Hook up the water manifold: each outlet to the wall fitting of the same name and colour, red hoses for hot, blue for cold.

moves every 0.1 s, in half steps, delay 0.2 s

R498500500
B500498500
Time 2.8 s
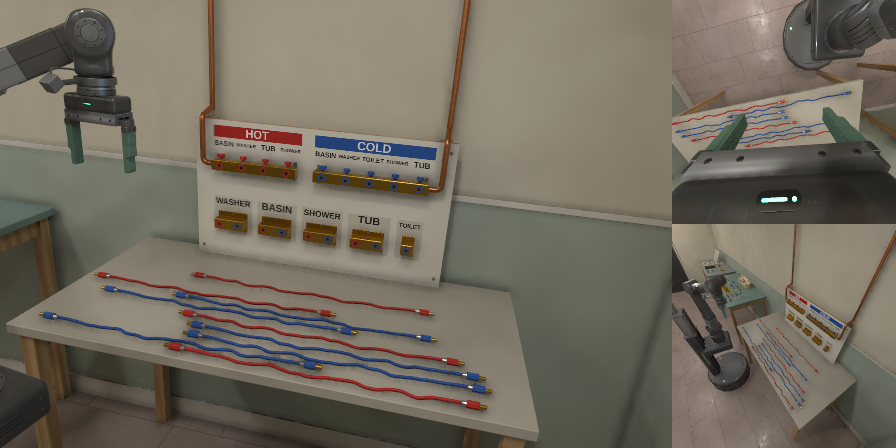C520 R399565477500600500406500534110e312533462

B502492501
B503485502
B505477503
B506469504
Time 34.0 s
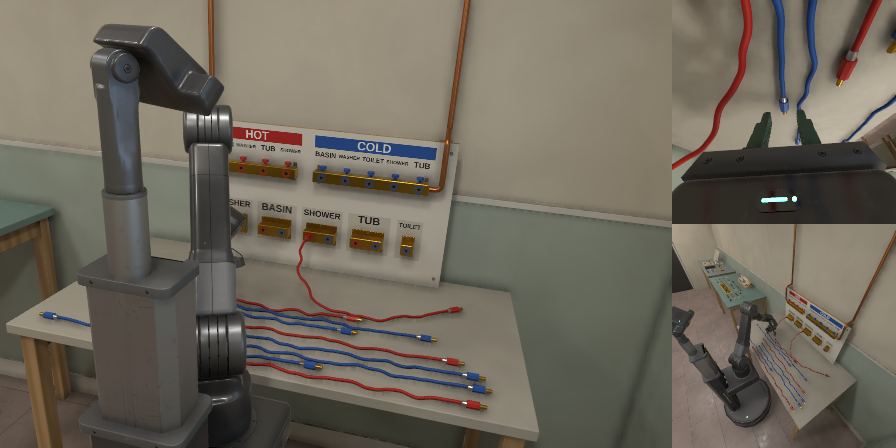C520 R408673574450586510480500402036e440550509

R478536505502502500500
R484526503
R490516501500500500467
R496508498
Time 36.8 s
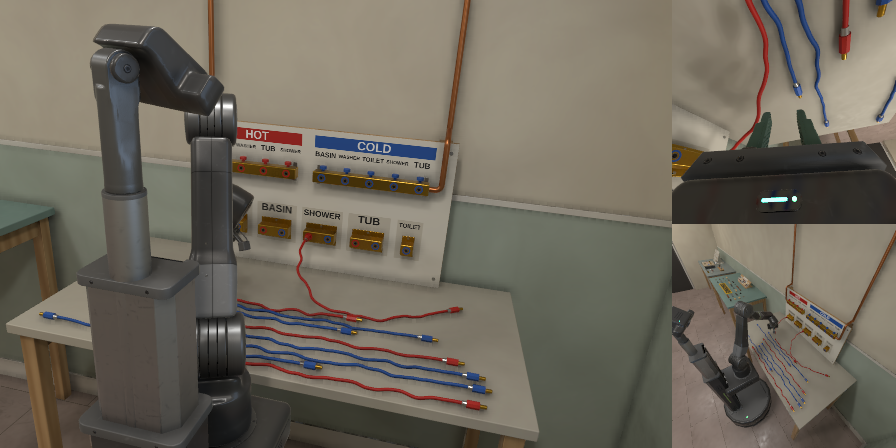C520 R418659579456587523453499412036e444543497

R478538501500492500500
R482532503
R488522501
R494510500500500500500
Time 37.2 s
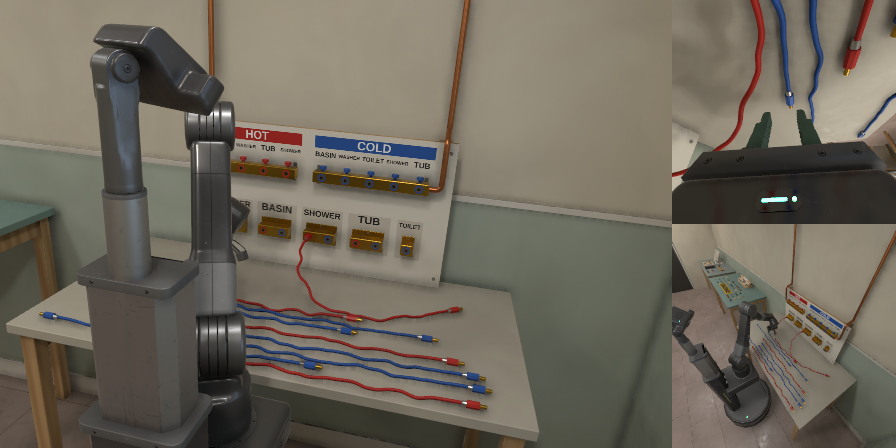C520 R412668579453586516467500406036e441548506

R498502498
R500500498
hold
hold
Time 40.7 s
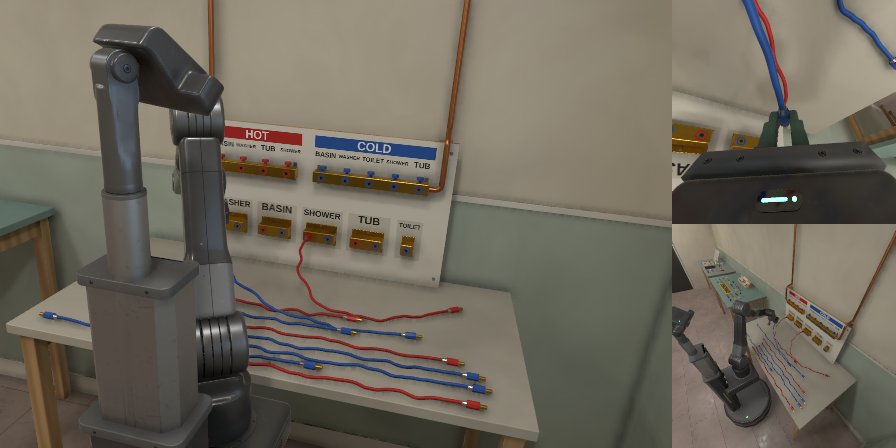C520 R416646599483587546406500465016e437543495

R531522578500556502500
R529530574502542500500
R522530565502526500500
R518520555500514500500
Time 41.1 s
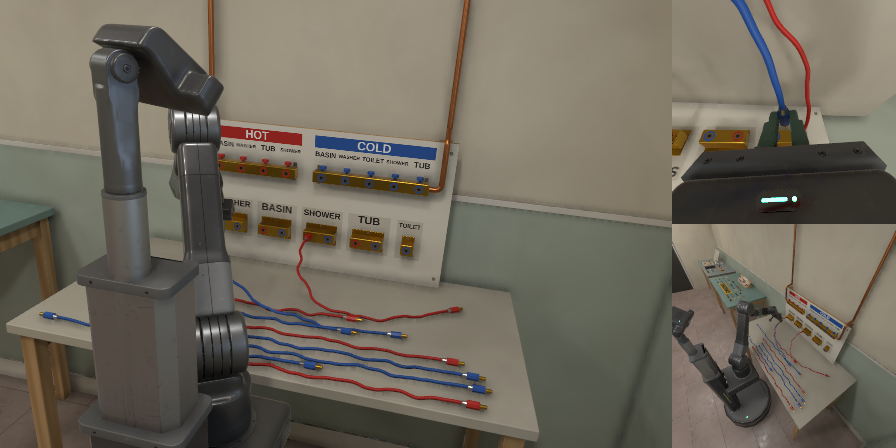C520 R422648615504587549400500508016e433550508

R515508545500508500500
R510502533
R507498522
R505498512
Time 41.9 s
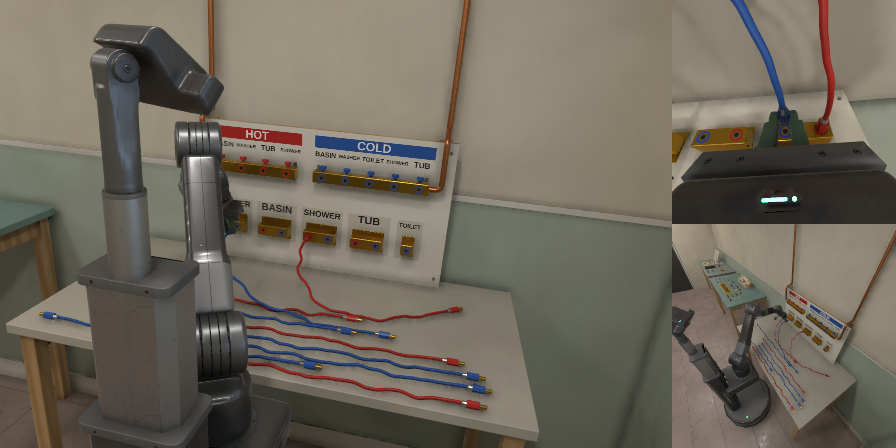C520 R426653632511587549402500522016e431561521

hold
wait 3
R502498500
R504498504
R504498508498500500500
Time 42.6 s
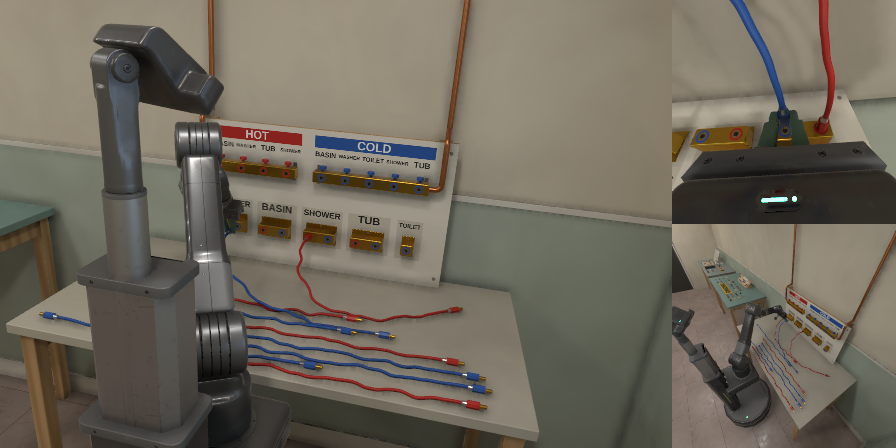C520 R426653632511587549402500522016e431561522

R504498508
R504500508498502502500
R504498508
R504498508498500500500
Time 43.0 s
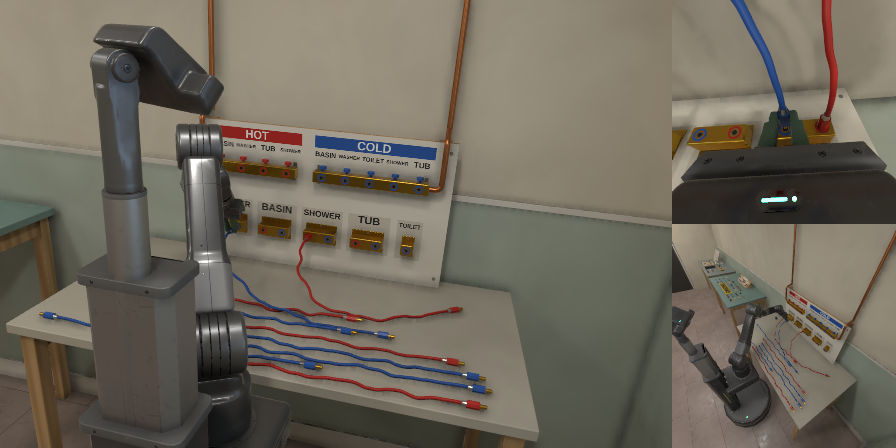C520 R427653634511587548402500522016e431562523

R504496508
R505498510
R503498510
R503498508
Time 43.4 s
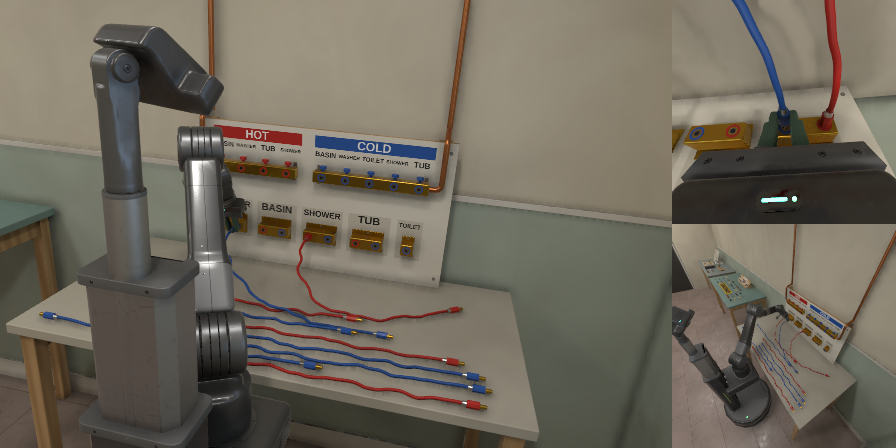C520 R428653636511588547402500522016e431564525

R504496508
R505496510
R505496514500500500500
R505496514
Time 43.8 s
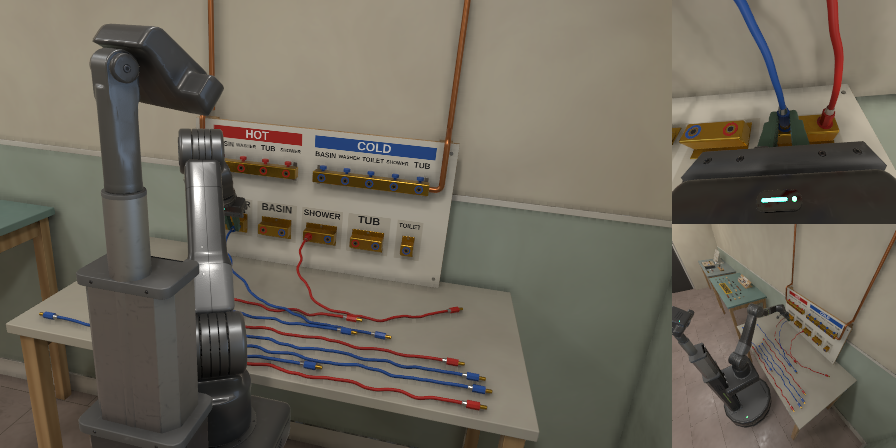C520 R428653638511588546402500522016e431565526

R505496514500500502500
R505498518
R507498520
R507496522504500500500
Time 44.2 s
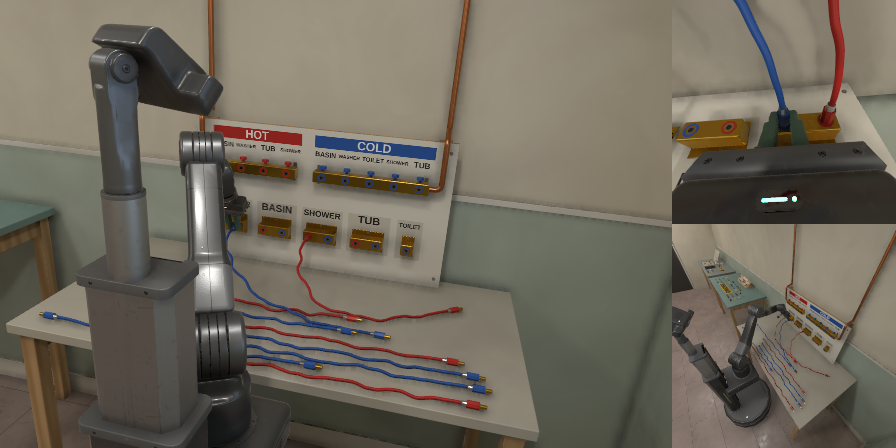C520 R428653639510589544402500522016e431567528

R507496522
R508496526504500500500
R508496530
R508496534
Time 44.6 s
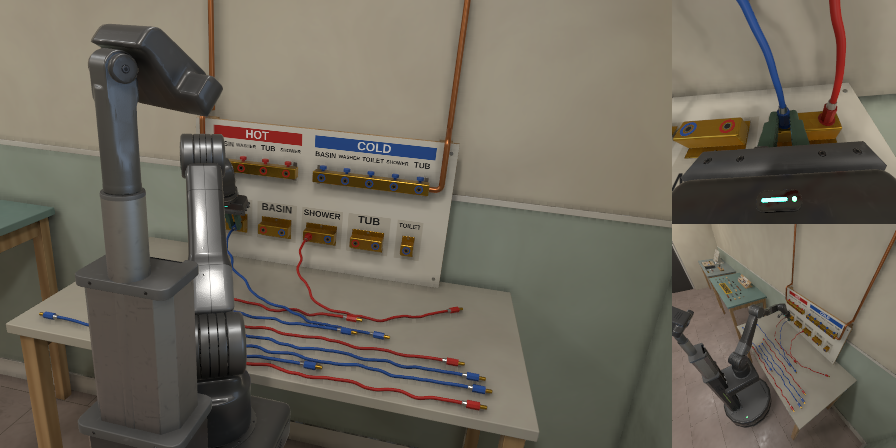C520 R429653640510590542402500522016e432569530

R508498534
R502502504500500500500
hold
hold
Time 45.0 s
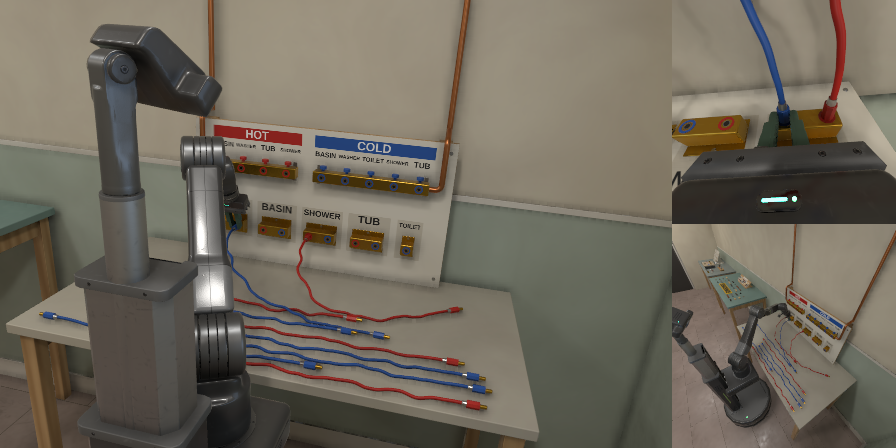C520 R429652641510591541402501522016e431570531

hold
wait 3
R502502504
R502502502
hold
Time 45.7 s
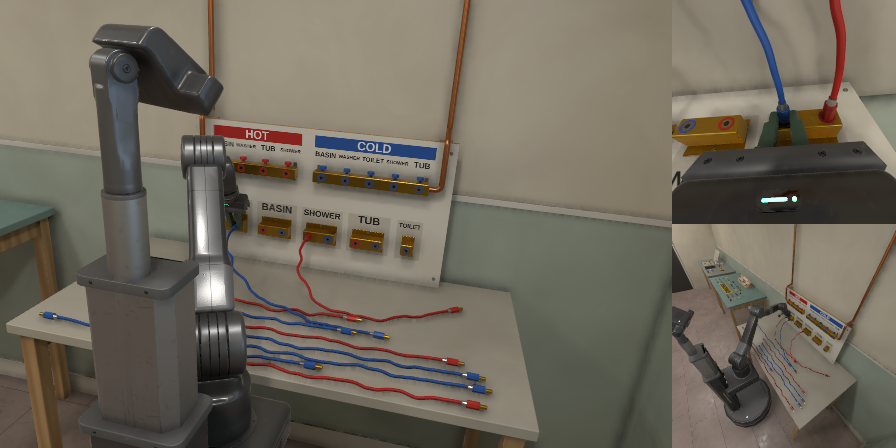C520 R429652641510591541402501522016e432570531

R502502502502500500500
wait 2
R502500496502500500520
R501500492
R501498490
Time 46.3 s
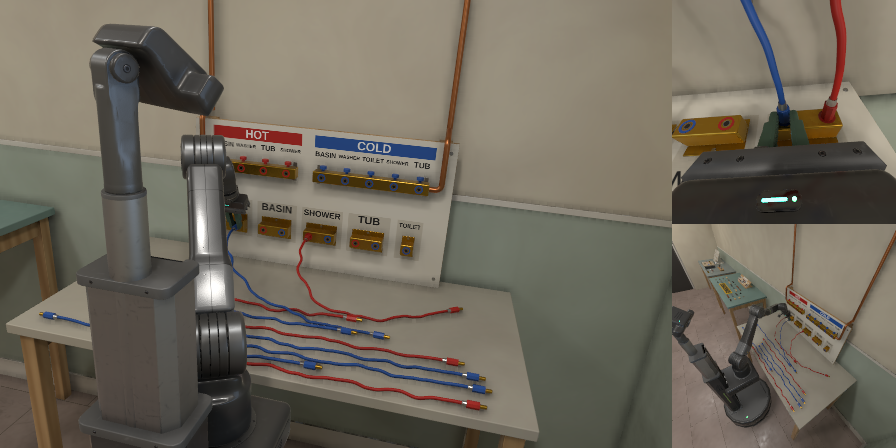C520 R429652641510590541402501522016e432569530

R499492492
R499482490500498500500
R497474484500492500500
R490456467500484500500
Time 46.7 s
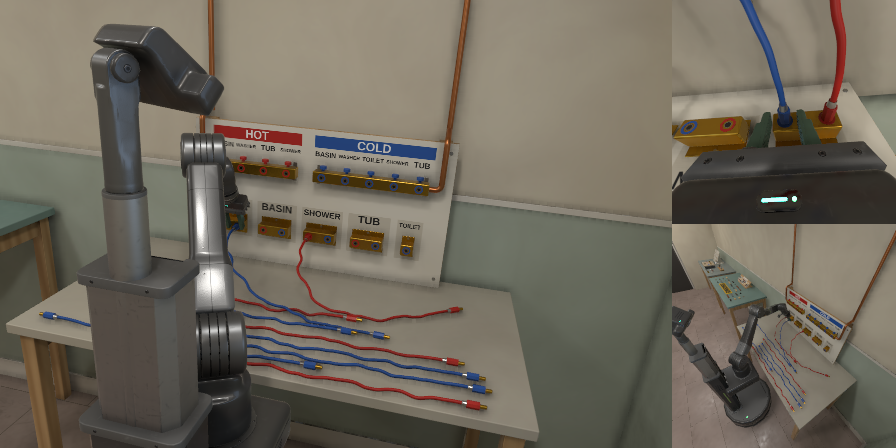C520 R429652641510590542402501522036e432568529

R479444449500474500500
R452454431502458502500
R427478418502444502500
R410500413502438500500
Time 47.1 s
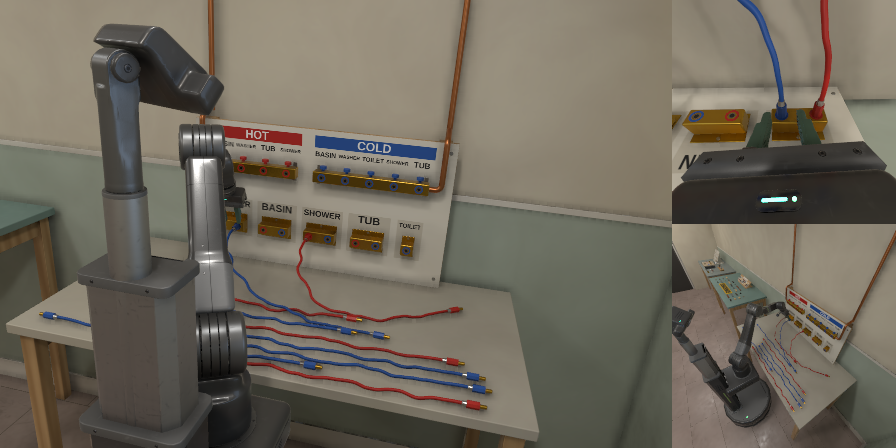C520 R426644634505590543401501510036e433561522

R406512414502438500500
R406520414502438502500
R406524414502438504500
R404530414502438504500
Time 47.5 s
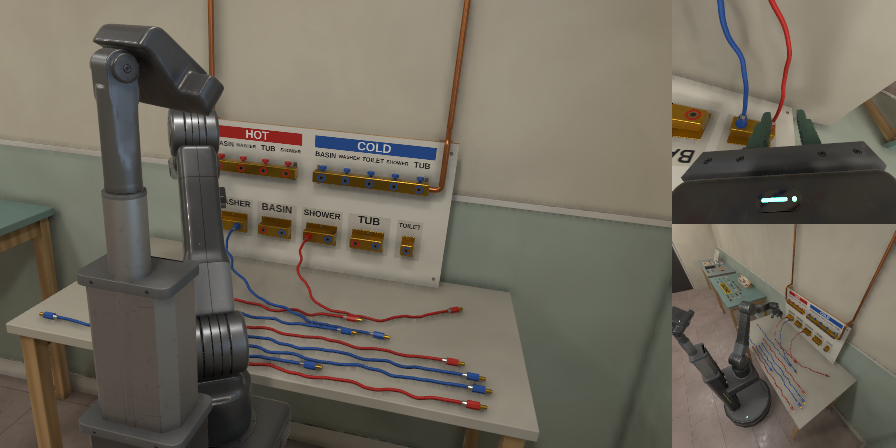C520 R408643616486589543406501466036e432551508

R404536414502438504500
R404542414502436504500
R406546414500438504500
R411546421500442504500
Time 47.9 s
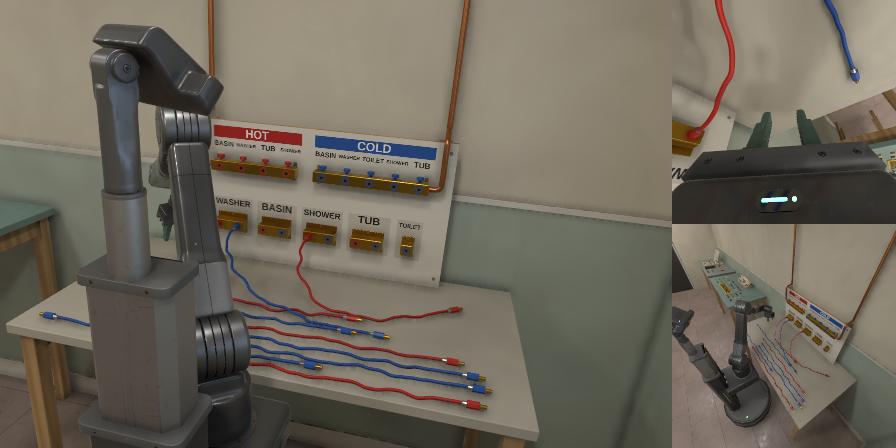C520 R387650598466588533431501428036e428548502

R419546431500448504500
R437542450498462502500
R454538469498476502500
R467536482500486502500
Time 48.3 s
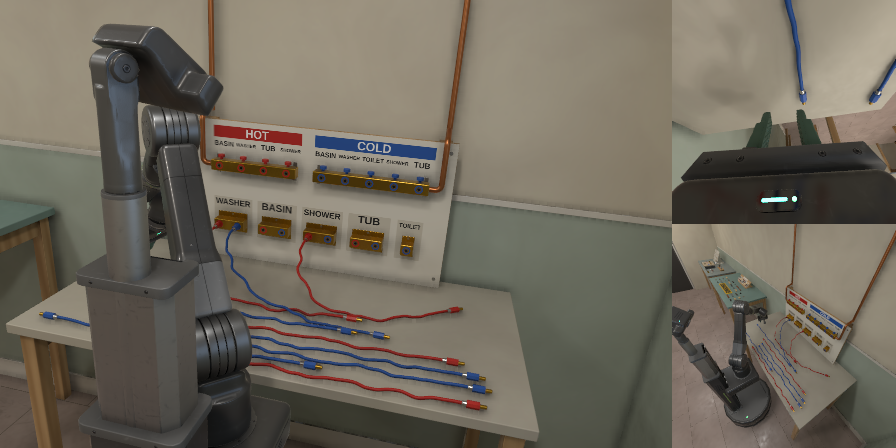C520 R367660581453587516468501405036e422551503

R471536492500492500500
R480530497500496500500
R486522499
R494510498
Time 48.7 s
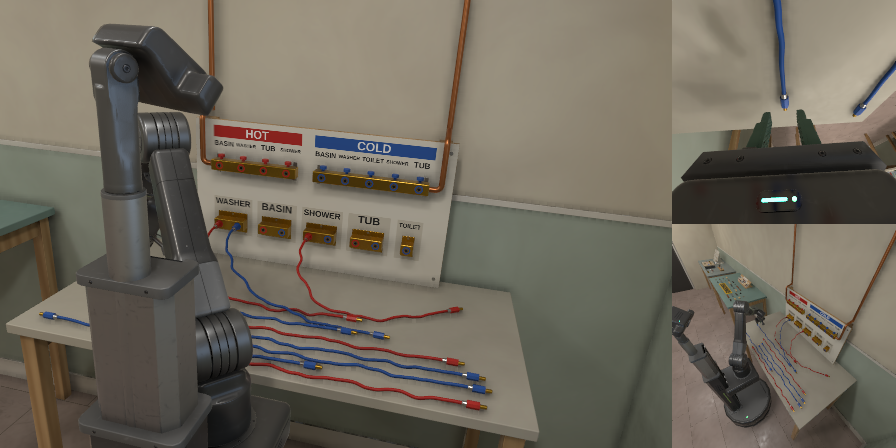C520 R359668577451587510481500402036e416555506

R498504498
hold
hold
hold
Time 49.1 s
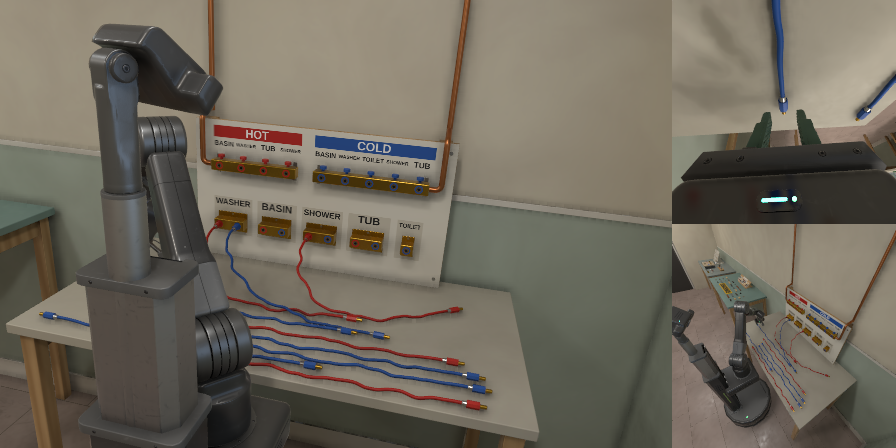C520 R356672577451586510481500402036e414557508

R498504500
R492512503
R484522503500502500500
R480530503500504500500
R478534505500504500500
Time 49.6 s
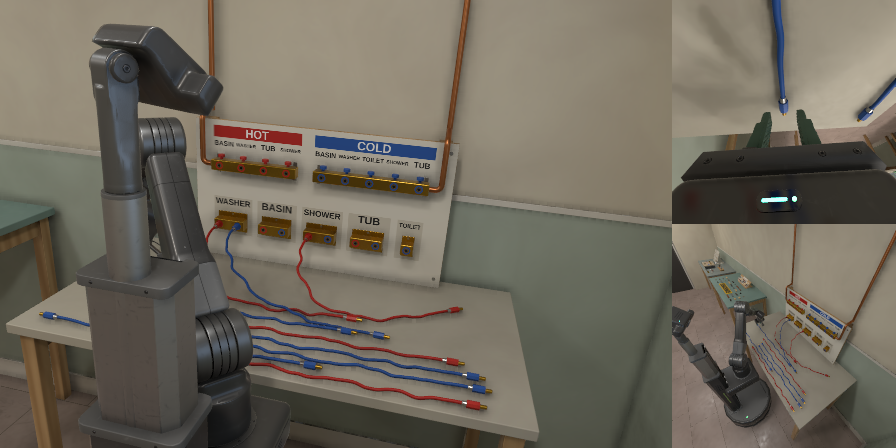C520 R355673577451586509481500402036e413558509

R478534505
R484526501
R490514501500500500464
R496506500
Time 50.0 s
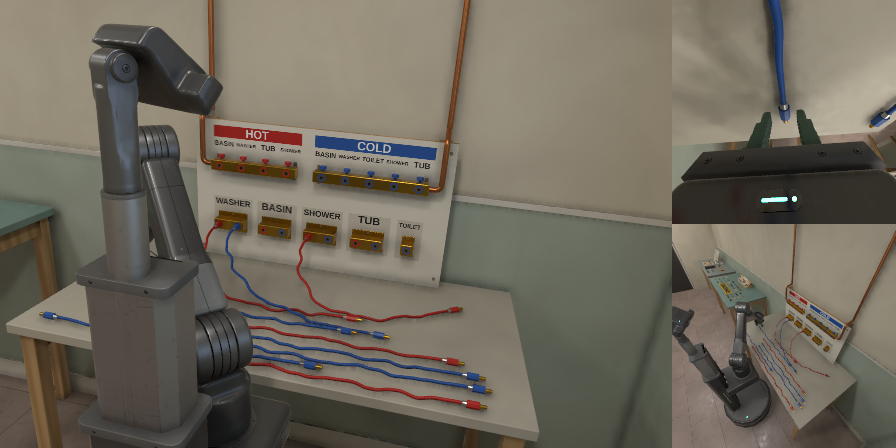C520 R351681578451587510479500402036e408563512

R500502498
hold
hold
hold
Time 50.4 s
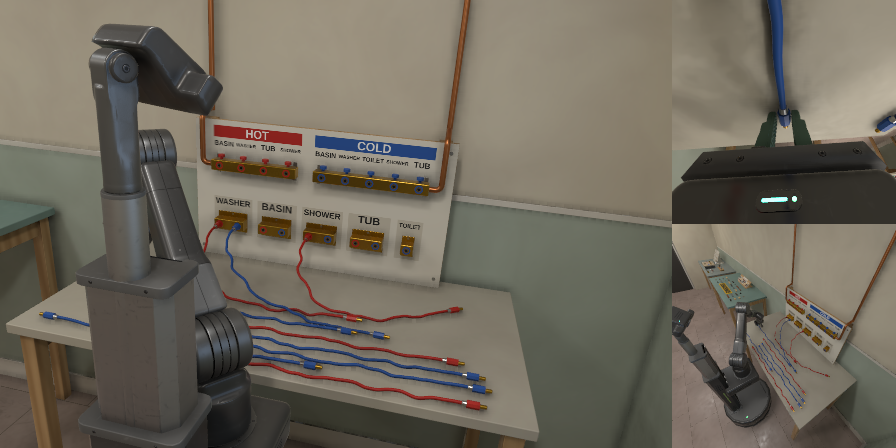C520 R349683579451587510479500402017e406565513

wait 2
R504488496500502500500
R506474494500506502500
R514448495500512502500
R528428498500518500500
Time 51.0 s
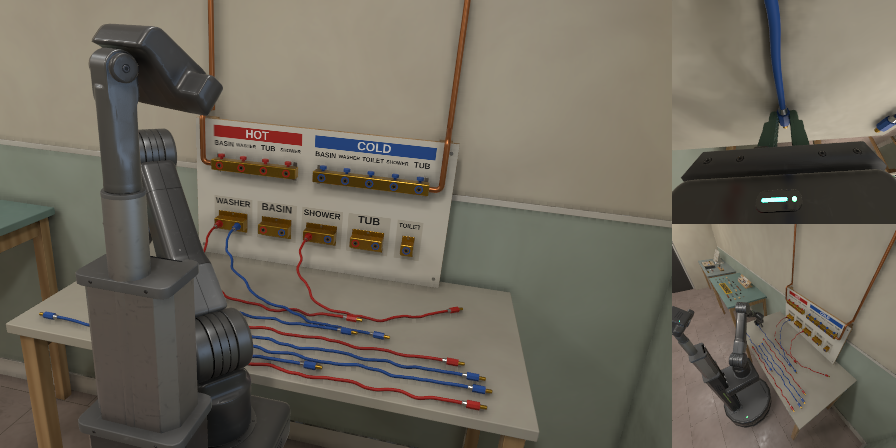C520 R349683578451587510478499402016e407565513

R561420506502530498500
R589428514502540500500
R612446523500544500500
R624466528500546500500
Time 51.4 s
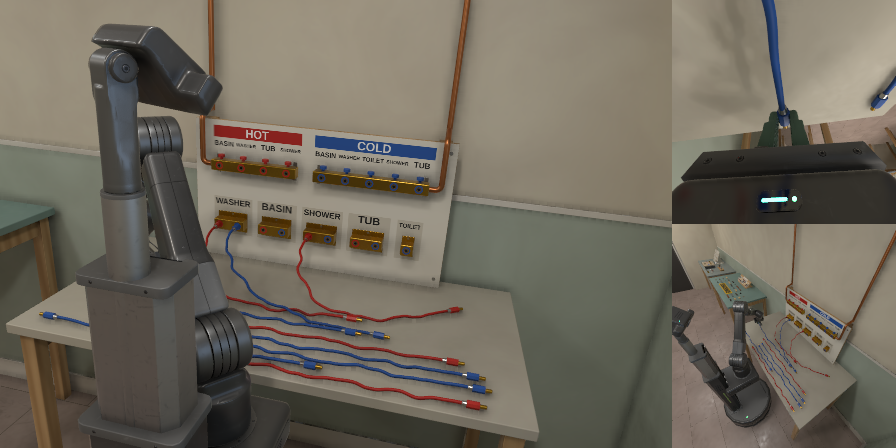C520 R356669579453586518464500407016e414555505

R628474530500546500500
R630474530500546498500
R630474530500546498500
R630474530500546498500
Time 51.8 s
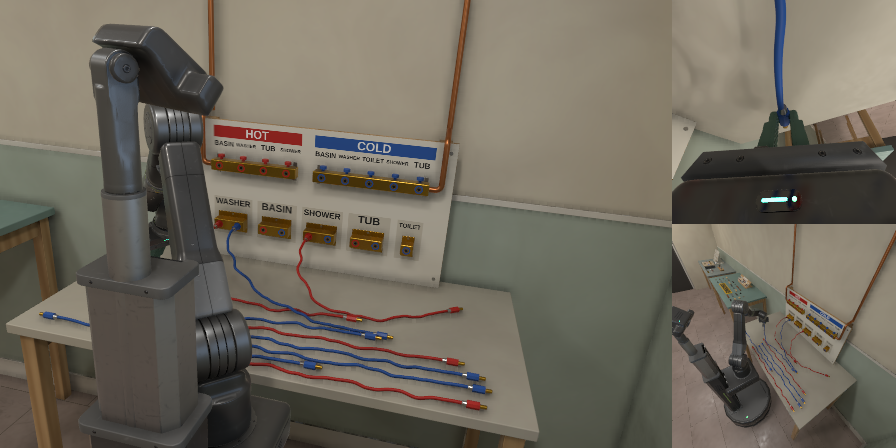C520 R382660585461586533435499424016e426547499

R630474530500548498500
R630474530500548498500
R630472532500548500500
R630474532500548500500
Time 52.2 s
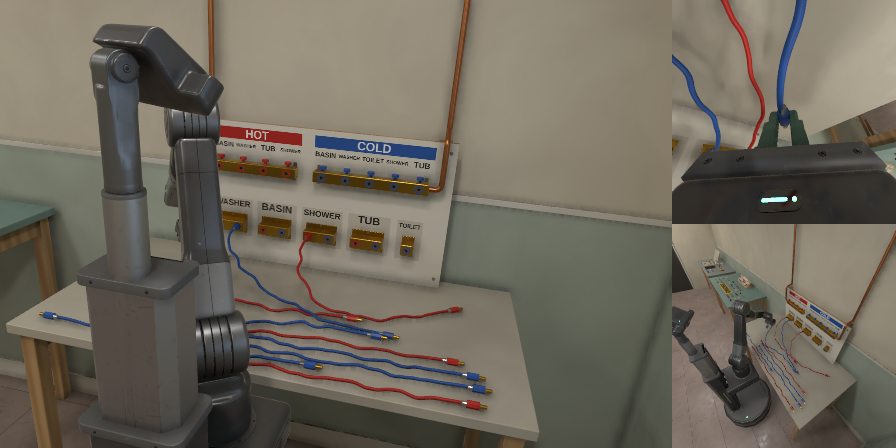C520 R410655592475586544413499451016e436544496

R630474532500546498500
R627478536502546498500
R617492549502546498500
R602510558500542498500
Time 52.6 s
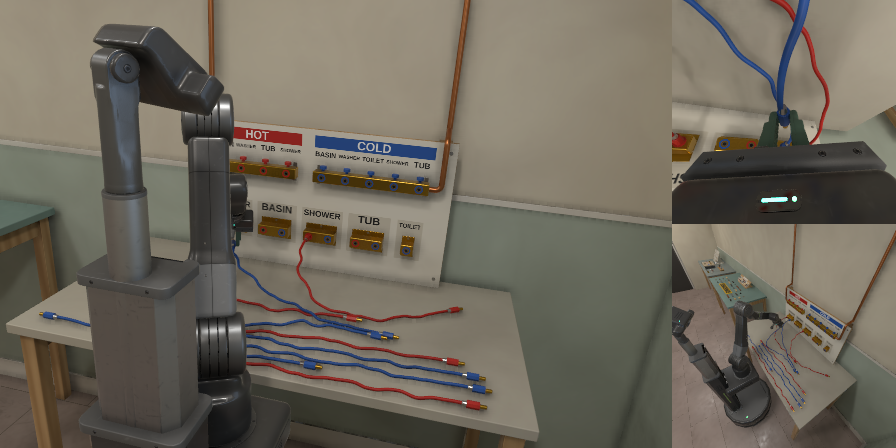C520 R438649599492587549401499485016e444542496

R572522562500532498500
R546524559500522500500
R525518553500512500500
R517510543502506498500
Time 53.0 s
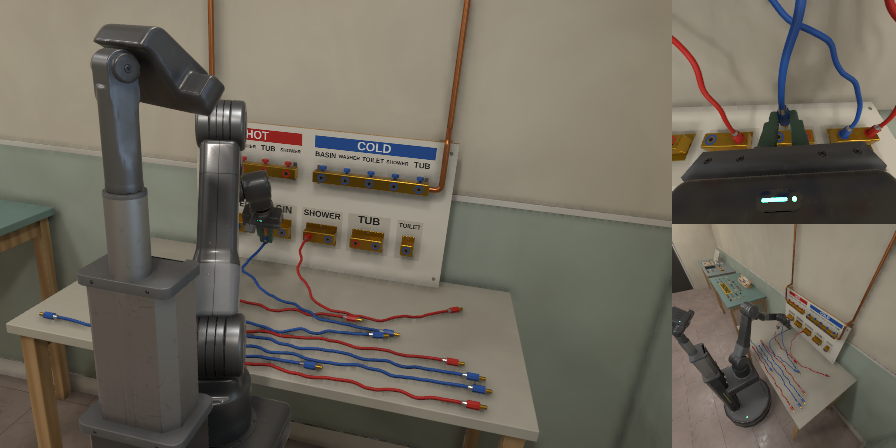C520 R460650610508587550401500516016e448547506

R508502532
R503500522500500500500
R503498512
R502498506
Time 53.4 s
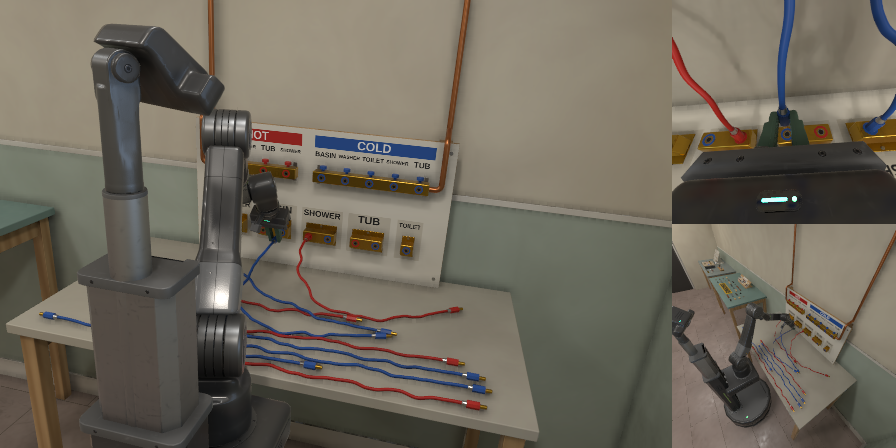C520 R464653620511586549402500522016e448552514

hold
R500498500
hold
hold
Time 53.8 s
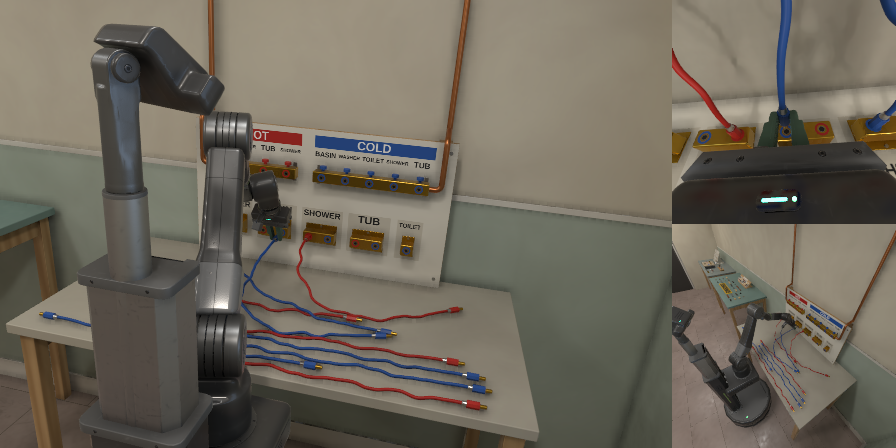C520 R465653623511586549402500522016e449554516

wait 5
R500498500
R500498504
R503498508498500502500
R503498508
R503498508496500500500
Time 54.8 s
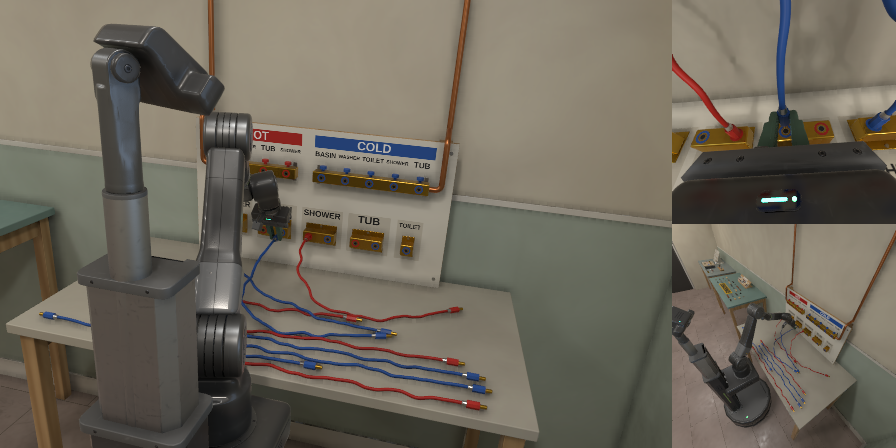C520 R464653624511587549402500522016e449554517

R503498508
R503498510498500500500
R504498508
R504498508
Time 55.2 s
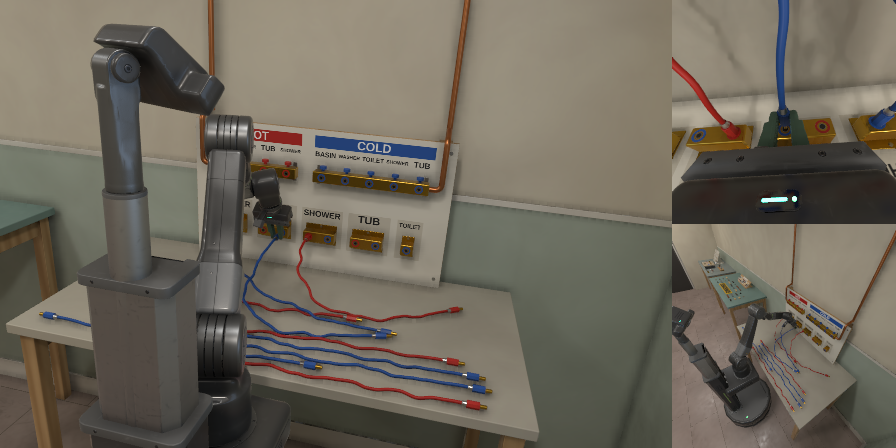C520 R465653626511588547402500522016e449555519

R503498508
R503498508
R503498508
R503498508
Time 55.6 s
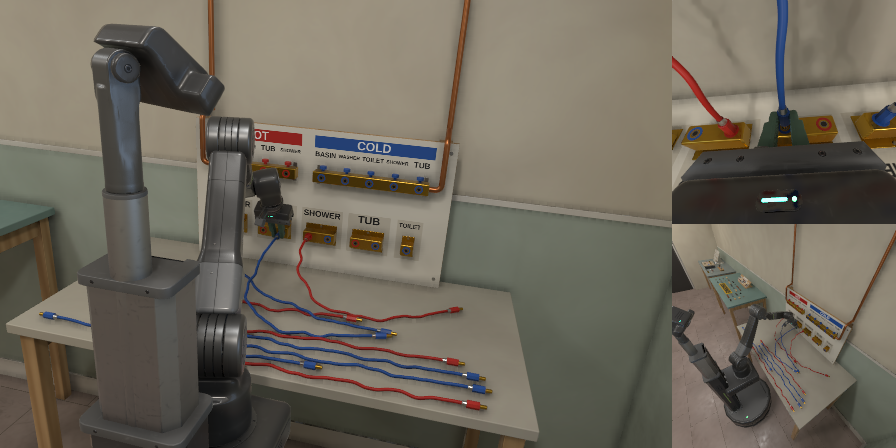C520 R465653628510588547402500522016e449557520

R503498510
R503498512500500500500
R505498514500500500500
R503498514
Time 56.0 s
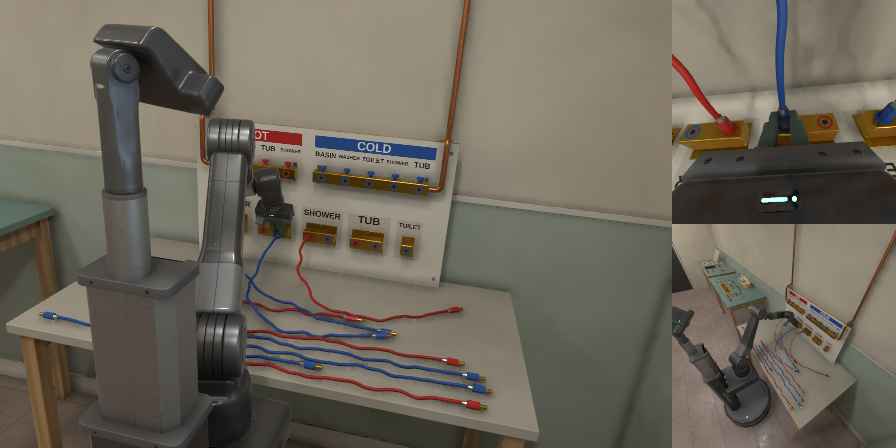C520 R466653630510588546402500522016e449558522

R503498516500500500500
R505498520
R505498522
R506498526504498500500
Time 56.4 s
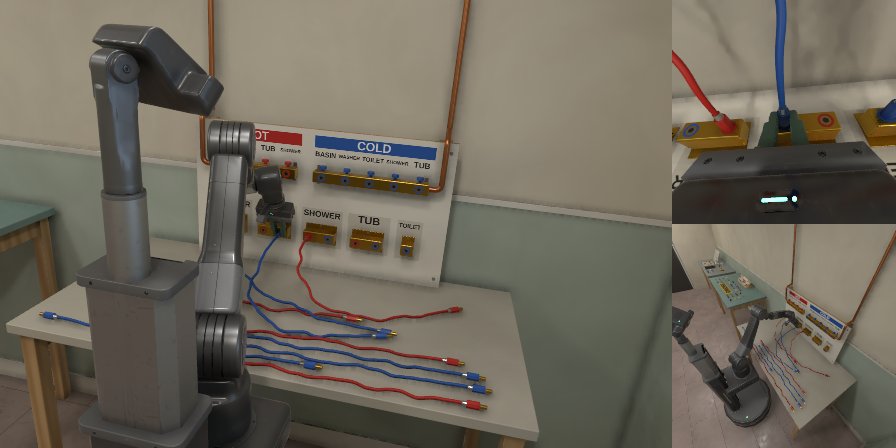C520 R466653631510590543403500523016e449560524

R506498530
R506496530
R506496530
R508496536508500499500
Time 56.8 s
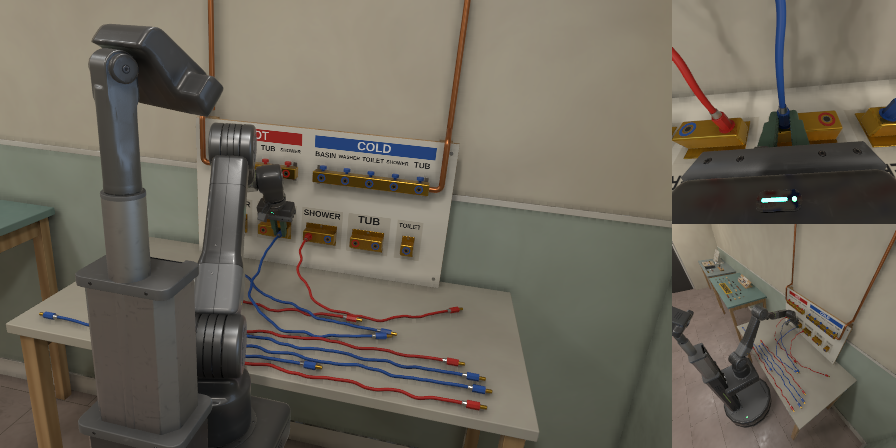C520 R466653632510590541402500522016e450561525

R502502502500500500500
hold
hold
hold
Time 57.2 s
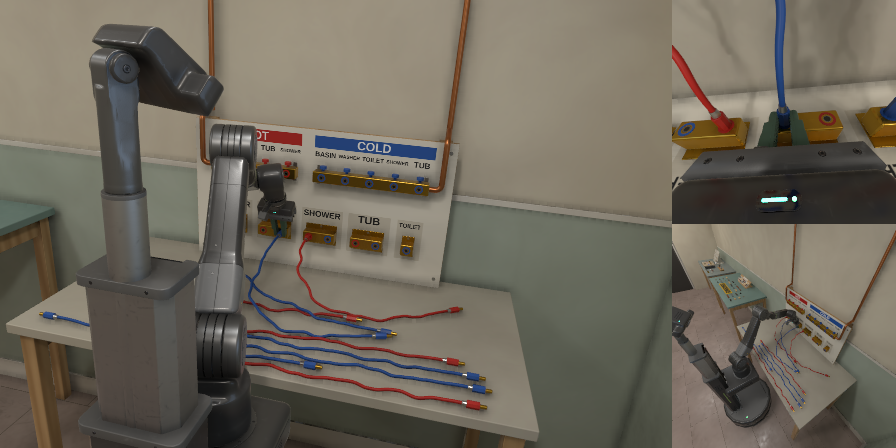C520 R467653633509591540402500522016e450562526

hold
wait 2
R500502498
R500502498502500500500
hold
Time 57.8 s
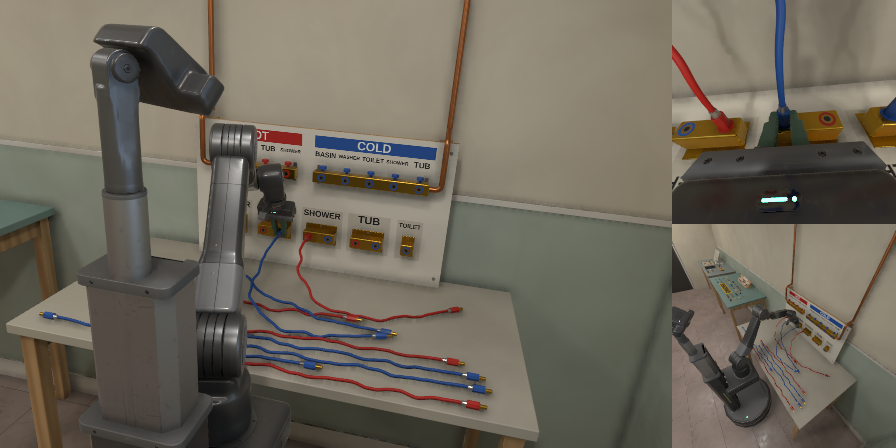C520 R467653633509591540402500522016e450561526

hold
R500498496502500500520
R500496494
R500494494
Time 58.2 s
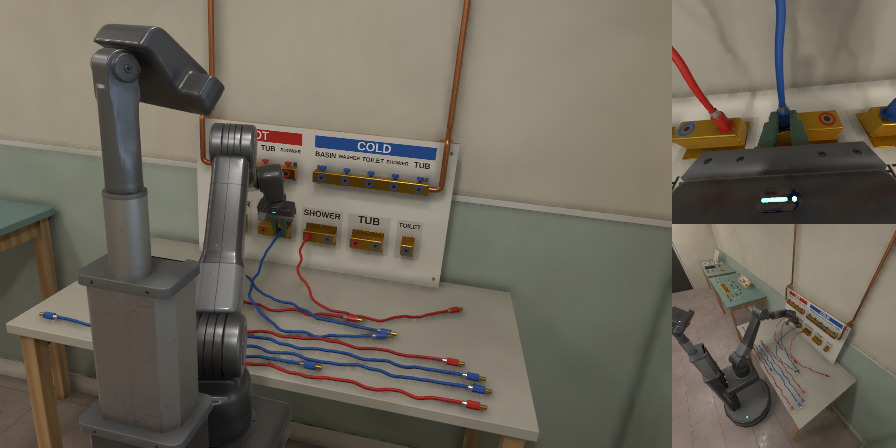C520 R467653633510591541402500522016e450561525

R500492494500500500500
R497486492500502500500
R497474484500506500500
R500456470500514500500
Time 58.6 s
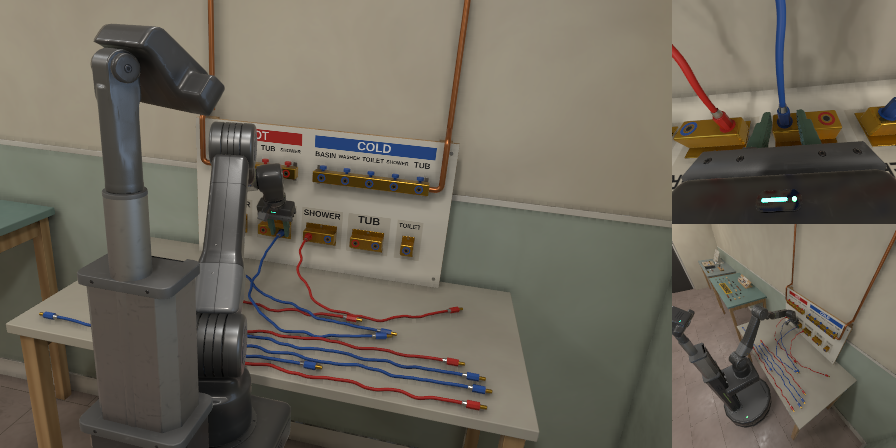C520 R466652632510591541403500522036e450560525

R509446451500522500500
R538460427502530500500
R567484412502534500500
R584502405502536500500
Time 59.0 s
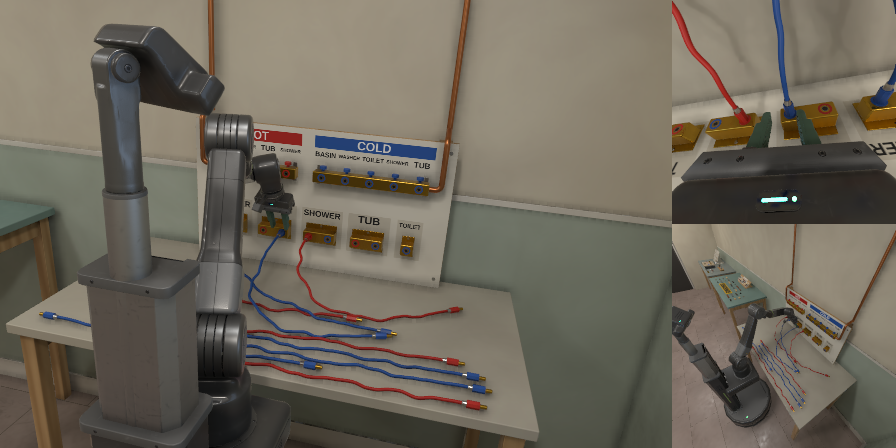C520 R468643624515590540406500534036e449555518

R588512406500536498500
R590518406500536498500
R590520406502536498500
R590518404502536498500
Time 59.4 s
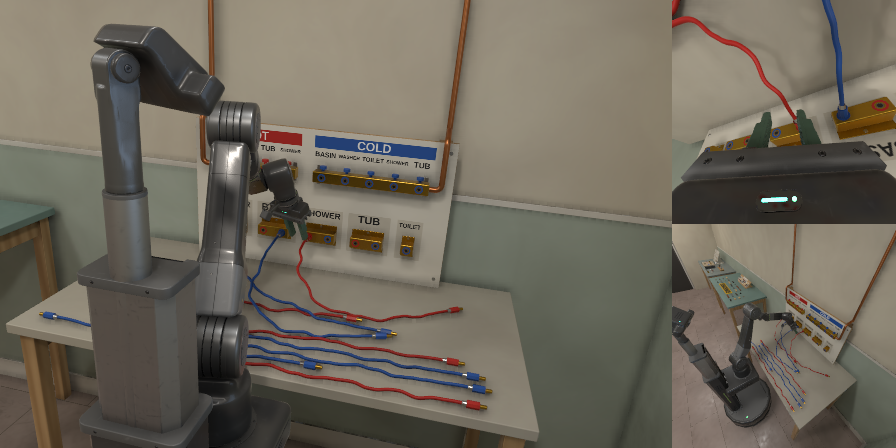C520 R486644604526590536419500558036e454547506

R590516406502536498500
R592518406500534498500
R592518406500534498500
R590518406502536498500
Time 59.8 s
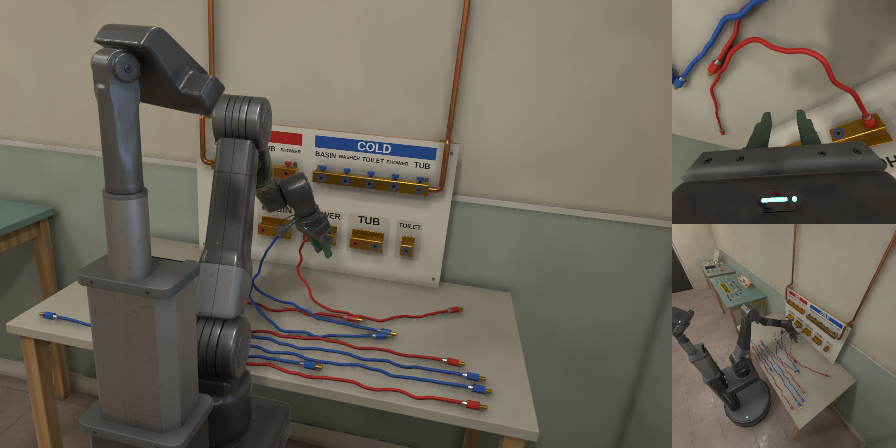C520 R506649583535589529437500578036e460543497

R588518406502536496500
R590518406500536496500
R590516406500536498500
R590516406500534498500
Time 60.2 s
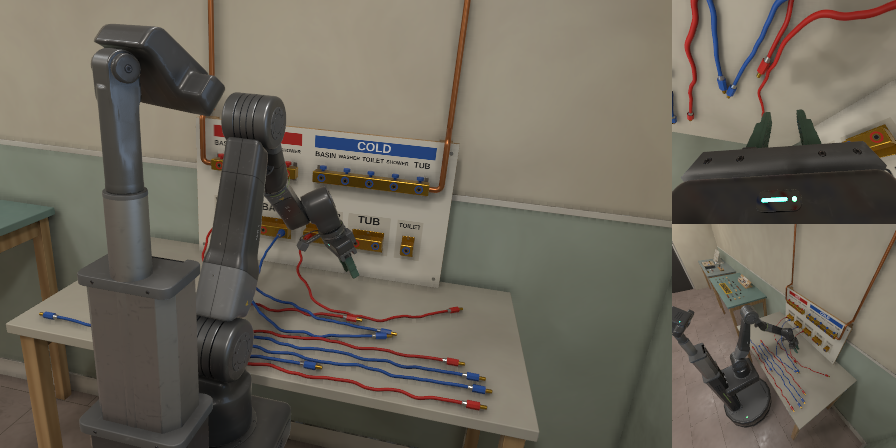C520 R526653563543588519460500592036e466541492

R590516408500534496500
R590518408500536496500
R590518408500536498500
R589518410500534498500
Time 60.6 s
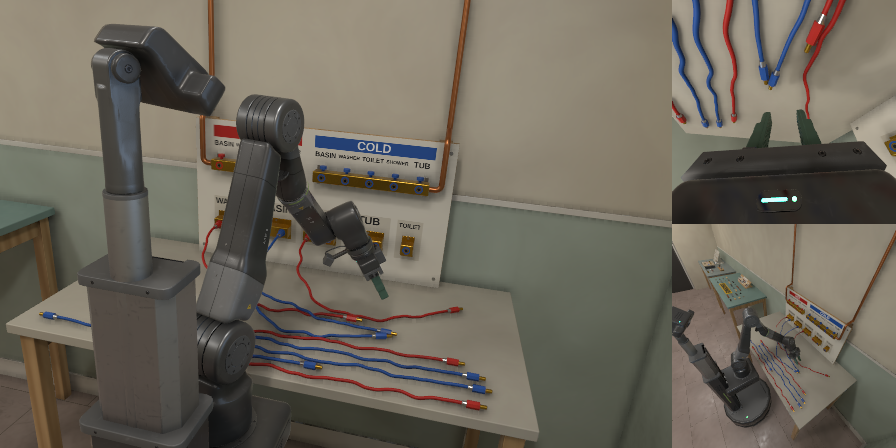C520 R546657543548588507485500599036e474541490

R585516416500532496500
R570514429498526496500
R555512446498520498500
R544516461500516498500
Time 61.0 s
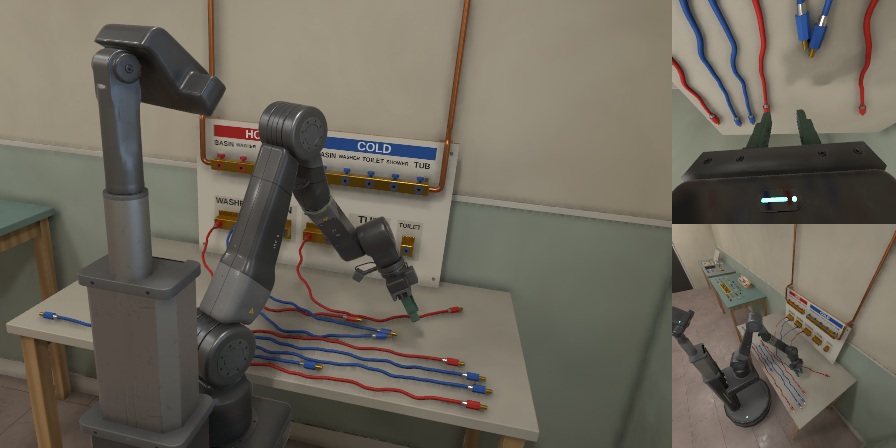C520 R564661524549587495510500599036e485544489

R536520470500512498500
R531526478
R525530486500504498500
R518528493
